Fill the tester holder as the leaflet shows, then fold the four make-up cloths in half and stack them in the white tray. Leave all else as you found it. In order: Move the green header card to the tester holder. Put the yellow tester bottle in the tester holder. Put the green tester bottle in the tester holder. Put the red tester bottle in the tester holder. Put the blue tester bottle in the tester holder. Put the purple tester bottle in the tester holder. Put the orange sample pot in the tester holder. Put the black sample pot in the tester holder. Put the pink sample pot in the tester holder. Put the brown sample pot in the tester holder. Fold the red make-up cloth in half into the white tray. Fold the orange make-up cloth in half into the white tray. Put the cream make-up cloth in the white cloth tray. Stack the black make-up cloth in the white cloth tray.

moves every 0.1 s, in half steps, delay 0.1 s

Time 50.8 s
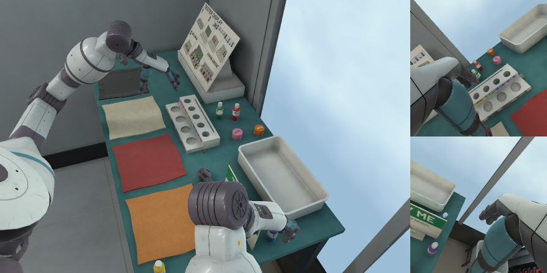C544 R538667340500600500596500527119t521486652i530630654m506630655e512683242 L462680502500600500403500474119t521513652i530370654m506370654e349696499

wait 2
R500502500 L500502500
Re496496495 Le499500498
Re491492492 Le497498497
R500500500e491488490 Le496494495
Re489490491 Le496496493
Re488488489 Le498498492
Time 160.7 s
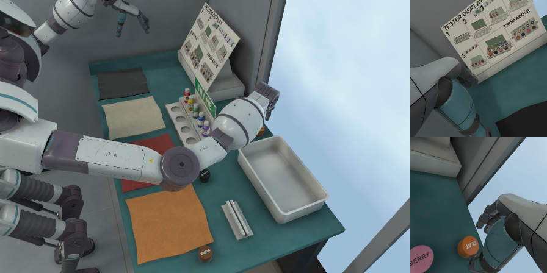C544 R571721504505600498540500592059t521520653i530599655m505600655e487674395 L417680620500600500407500463119t521513652i530370654m506370654e300688592

R494520502t500498500i500499500m500499500
R494522502501500498500
R496522499
R498522499500500500500
R498520501
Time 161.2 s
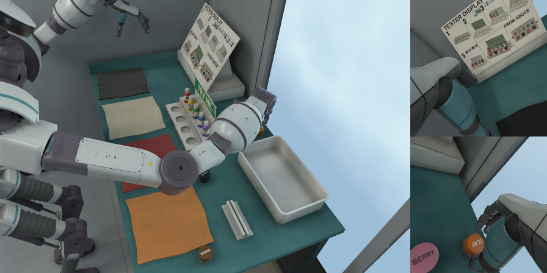C544 R570726504505600498540500592060t521518653i530599655m505599655e486677394 L417680620500600500407500463119t521513652i530370654m506370654e300688592

R499518502
R500516500
R500510500
R500506500
R500502500
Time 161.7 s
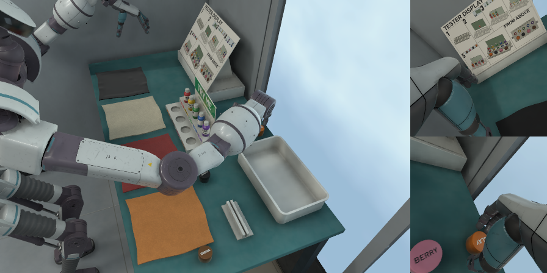C544 R570729504505600498540500592060t521518653i530599655m505599655e485679395 L417680620500600500407500463119t521513652i530370654m506370654e300688592

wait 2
Rt500501500i500498500m500497500
Rt500505500i500495500m500494500
Rt500508500i500491500m500491500
Rt500511500i500490500m500490500
Rt500511500i500489500m500489500
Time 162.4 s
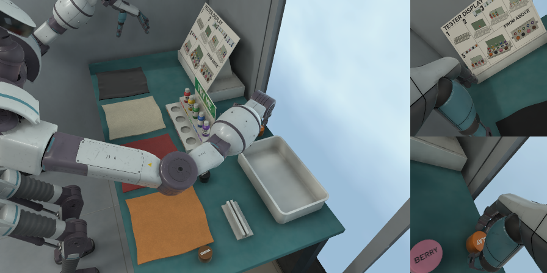C544 R570730504505600498540500592045t521525653i530590655m505590655e485679395 L417680620500600500407500463119t521513652i530370654m506370654e300688592

Rt500510500i500489500m500489500
Rt500499500i500499500m500498499
Rt500505498i500497498m501498498
Rt501512497i500495498m501498498
Rt501516496i500492498m500496498
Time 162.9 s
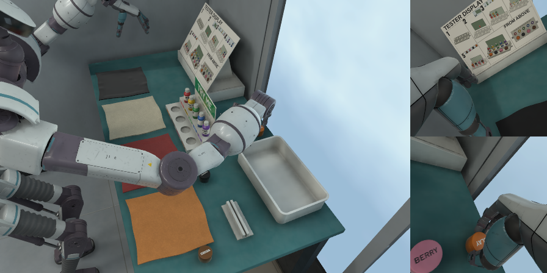C544 R570730504505600498540500592038t521528653i530586654m506586655e485679395 L417680620500600500407500463119t521513652i530370654m506370654e300688592

Rt501514497
Rt501514497i500491498m500494498
Rt501511498i500492498
Rt500509499i499493499m501495499
Ri499494499
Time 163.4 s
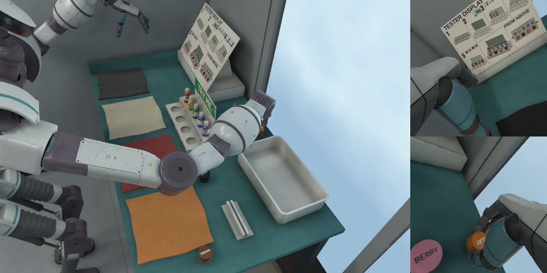C544 R570730504505600498540500592037t522528653i530586654m506586654e485679395 L417680620500600500407500463119t521513652i530370654m506370654e300688592

hold
Rm500496499
R500498500
R500486500
R500470500
R500450500
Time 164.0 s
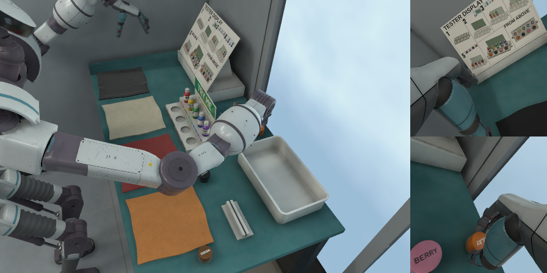C544 R570727504505600498540500592037t521528653i530585655m506586655e486678395 L417680620500600500407500463119t521513652i530370654m506370654e300688592

R496438501e510470491
R483428507e511468488
R470426513500496500500e509472489
R458432519500486500500e507478494
R452438521500478500500t501512498i500493499e506480498
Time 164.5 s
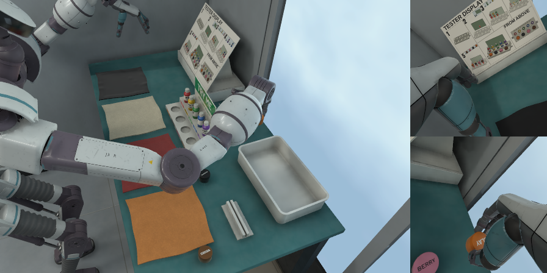C544 R565710506506600498537500593037t521528653i530585655m506586655e488671392 L417680620500600500407500463119t521513652i530370654m506370654e300688592

R446446522501476502500t501513497i500492498m500495498e504484501
R442444523501478502500t501515497e507482502
R441444526499480502500
R441442526499480502500i500492498
R439442526501478502500
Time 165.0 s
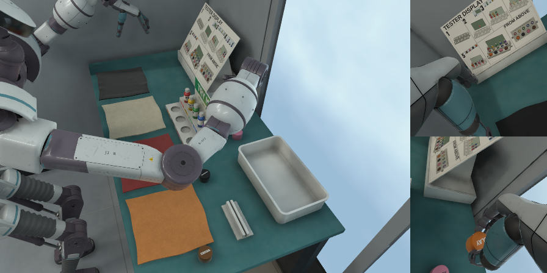C544 R550695513506600499518500598037t521528653i530585654m505586654e489667393 L417680620500600500407500463119t521513652i530370654m506370654e300688592

R440444524500480500500
R438446525501480502500
R438448525499480502500
R434454524499478502500
R428460524500478500500
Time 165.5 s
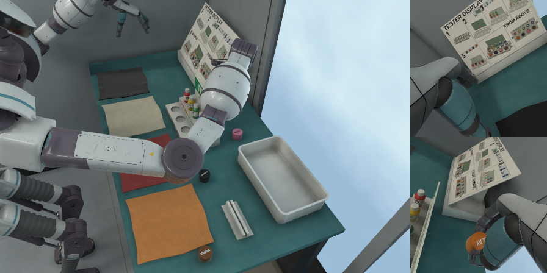C544 R534682519506600500500500600037t521528653i530585654m505586654e490663395 L417680620500600500407500463119t521513652i530370654m506370654e300688592

R423468523501482502500e502490506
R421476521501484502500
R420484518499486502500
R417492516500486500500t501512497i499493498m501495499
R417496516500486500500t502514497i499492498
